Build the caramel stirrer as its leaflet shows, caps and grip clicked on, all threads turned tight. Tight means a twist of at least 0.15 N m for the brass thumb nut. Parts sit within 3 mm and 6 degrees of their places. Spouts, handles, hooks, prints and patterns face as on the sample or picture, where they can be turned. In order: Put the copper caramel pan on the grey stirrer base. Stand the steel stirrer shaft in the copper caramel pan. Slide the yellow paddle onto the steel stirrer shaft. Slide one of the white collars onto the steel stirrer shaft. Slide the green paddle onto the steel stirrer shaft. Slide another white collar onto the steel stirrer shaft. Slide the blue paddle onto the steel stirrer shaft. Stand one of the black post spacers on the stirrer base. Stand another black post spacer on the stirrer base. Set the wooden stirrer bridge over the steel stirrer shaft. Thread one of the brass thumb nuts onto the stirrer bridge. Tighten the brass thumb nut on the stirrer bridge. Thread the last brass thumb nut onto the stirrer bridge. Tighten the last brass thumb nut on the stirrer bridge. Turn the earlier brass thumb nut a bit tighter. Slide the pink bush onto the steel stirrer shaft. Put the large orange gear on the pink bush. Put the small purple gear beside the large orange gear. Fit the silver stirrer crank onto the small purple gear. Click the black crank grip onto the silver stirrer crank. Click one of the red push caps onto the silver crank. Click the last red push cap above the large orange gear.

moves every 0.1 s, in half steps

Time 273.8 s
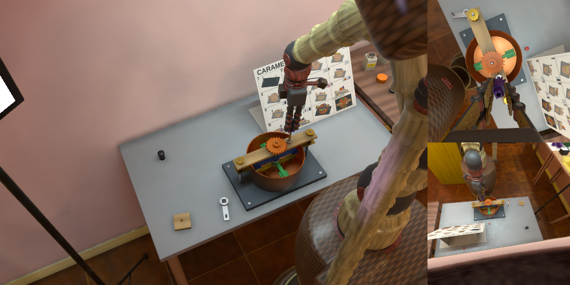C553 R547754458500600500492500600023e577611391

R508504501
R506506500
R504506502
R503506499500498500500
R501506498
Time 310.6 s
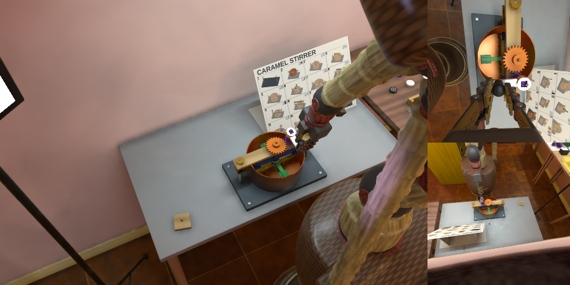C553 R555764443489597523461474588024e585611374

R497518507485502494500
R497512507483502493500
R495506507481502492500
R495502507481502492500
R498498506481500492500
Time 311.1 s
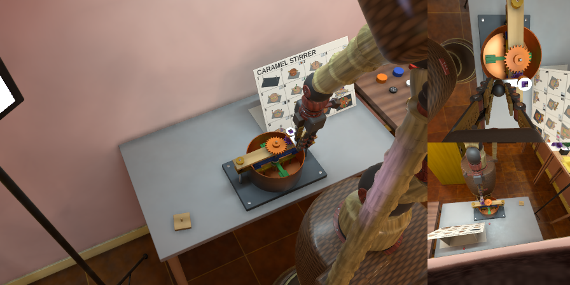C553 R554762444495599512461487591024e582610380

R498494506481500494500
R498492504483500495500
R499492502489500495500
R500494500494500498514
hold
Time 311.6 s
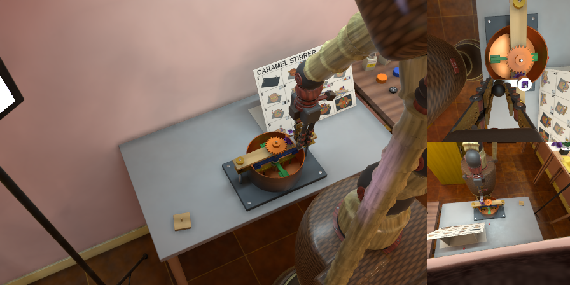C553 R553761445500600499461501592024e580610385

hold
hold
hold
hold
hold
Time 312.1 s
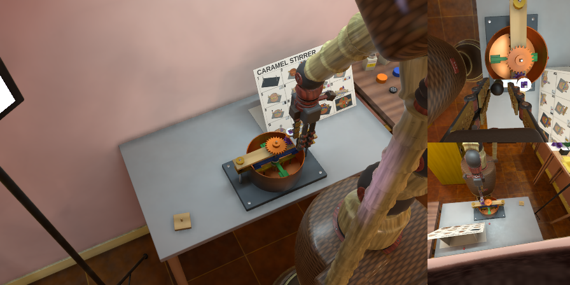C553 R553761445500600499461501592038e580610385

hold
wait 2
R503482499
R502466501500502500500
R498448504502508501500
R494440510503518499500
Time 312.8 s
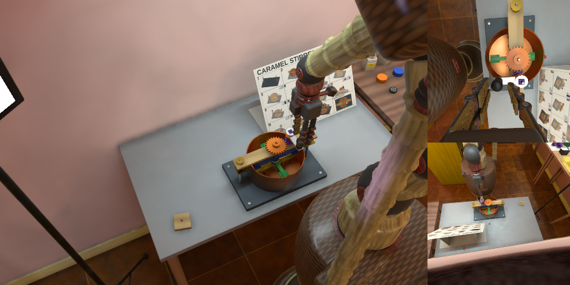C553 R553754446499600500463500593038e582609381

R484452524501538498500
R476474538498558499500
R470492548498570499500
R466500551500574500500
R468508547502574501500
